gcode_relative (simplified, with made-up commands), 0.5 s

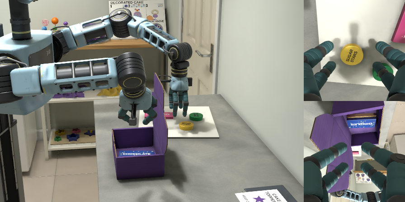R 506 -252 225, -5 64 -77, -99 -10 -3, 20, tips 19 -18 131, 19 18 131, -19 18 131, -19 -18 131. L 567 177 85, -1 0 -100, -29 96 0, 62, tips 19 39 131, 19 -39 131, -19 -39 131, -19 39 131. Base. Camera 737 -1365 679, -16 93 -34, 99 17 0

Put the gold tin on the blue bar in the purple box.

T1 G91 G1 X-0.1 Y-0.4 Z0.0
T2 G91 G1 X7.4 Y0.4 Z-26.6 A-0.1 B-0.2 C0.3 S62.5
